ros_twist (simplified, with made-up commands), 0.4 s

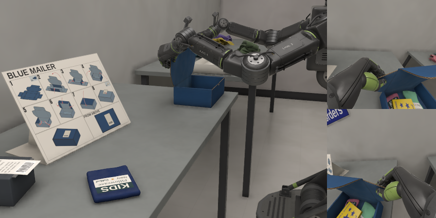R 644 -166 211, 3 77 -64, 100 -2 2, 0, tips 17 37 124, 27 49 125, 4 50 125, -13 50 122, -28 49 109. L 643 175 211, 4 -76 -65, -100 -2 -3, 0, tips 15 -40 124, 22 -52 125, 3 -52 125, -13 -51 122, -28 -50 109. Base. Camera 131 1619 466, 34 -89 -30, -94 -35 -1

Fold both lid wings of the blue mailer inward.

right_twist: {linear: {x: -0.024, y: 0.000, z: -0.001}, angular: {x: 0.01, y: 0.00, z: -0.61}}
right_gripper: {position: 0.000}
right_thumb: {thumb_x: -0.003, thumb_y: -0.001, thumb_z: 0.002}
right_index: {index_x: -0.002, index_y: -0.005, index_z: -0.003}
right_middle: {middle_x: 0.000, middle_y: 0.000, middle_z: 0.000}
right_ring: {ring_x: 0.000, ring_y: 0.000, ring_z: 0.000}
right_little: {little_x: 0.000, little_y: 0.000, little_z: 0.000}
left_twist: {linear: {x: -0.025, y: -0.006, z: 0.000}, angular: {x: -0.02, y: -0.01, z: 0.62}}
left_gripper: {position: 0.000}
left_thumb: {thumb_x: 0.000, thumb_y: 0.000, thumb_z: 0.000}
left_index: {index_x: 0.000, index_y: 0.000, index_z: 0.000}
left_middle: {middle_x: 0.000, middle_y: 0.000, middle_z: 0.000}
left_ring: {ring_x: 0.000, ring_y: 0.000, ring_z: 0.000}
left_little: {little_x: 0.000, little_y: 0.000, little_z: 0.000}
cmd_vel: {linear: {x: 0.000, y: 0.000}, angular: {z: 0.000}}
